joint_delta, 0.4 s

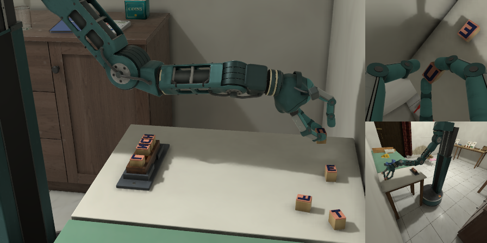R joints 4 34 64 49 -25 131, 761 25 87, 64 17 -75, -72 -20 -66, 29, tips 0 -20 150, 21 12 152, -21 12 152. Torso joints 622. Base. Camera 791 -1124 642, -28 86 -43, 95 30 -3

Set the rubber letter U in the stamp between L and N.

R500499511485493517485t500499500i494497498m506497498
